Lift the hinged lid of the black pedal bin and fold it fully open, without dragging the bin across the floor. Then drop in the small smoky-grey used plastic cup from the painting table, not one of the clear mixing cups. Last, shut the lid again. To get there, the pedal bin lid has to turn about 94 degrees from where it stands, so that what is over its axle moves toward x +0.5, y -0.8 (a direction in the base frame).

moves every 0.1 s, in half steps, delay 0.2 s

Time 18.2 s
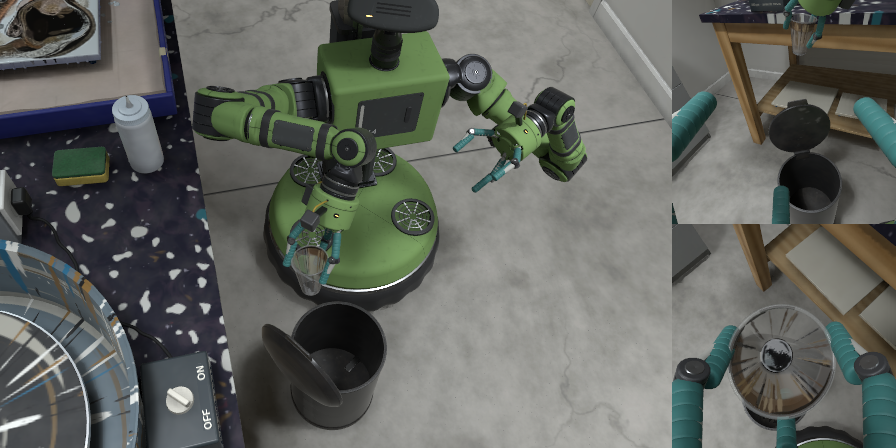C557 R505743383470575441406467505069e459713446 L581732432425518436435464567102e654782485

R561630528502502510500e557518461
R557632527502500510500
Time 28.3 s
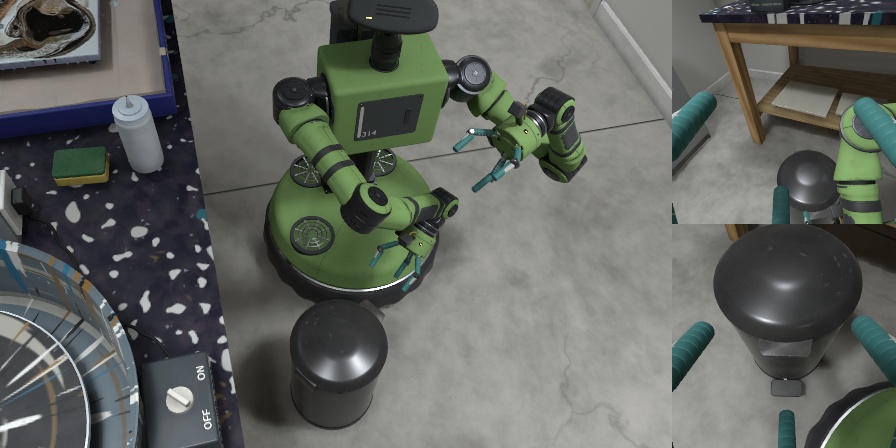C557 R554841431448559438415459532102e532771435 L581732432425518436435464567102e654783484

hold
hold
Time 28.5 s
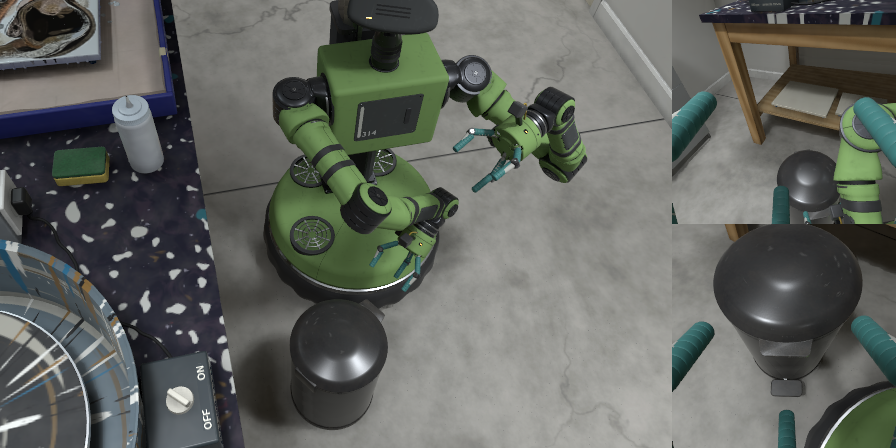C557 R554841431448559438415459532102e532771435 L581732432425518436435464567102e654783484

done
